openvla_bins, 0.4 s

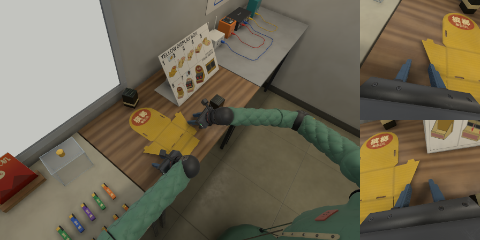R 67 -6 1094, -64 5 77, 54 -68 49, 44. L -100 187 944, -64 5 77, 58 -63 52, 44. Base. Camera 899, 6 -58 -81

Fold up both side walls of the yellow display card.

128 128 129 128 128 128 103 129 129 129 128 128 128 102 128 128 128
